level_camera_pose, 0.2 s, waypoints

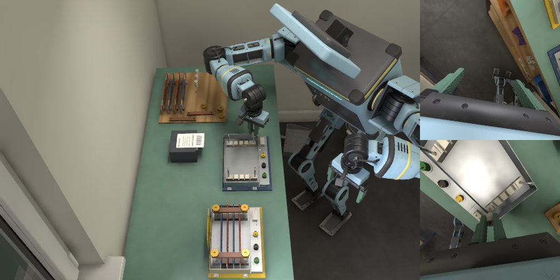R 84 1349 1189, 0 100 1, -85 0 52, 14. L 365 1244 828, 0 100 1, -65 -1 76, 110. Base. Camera 1445, -5 76 65, 100 7 0
R521837547500600501415500552014 L591811457500600501435499576110 B500500500

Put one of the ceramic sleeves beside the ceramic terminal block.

R521847547500600501415499552000 L591811457500600500435500576110
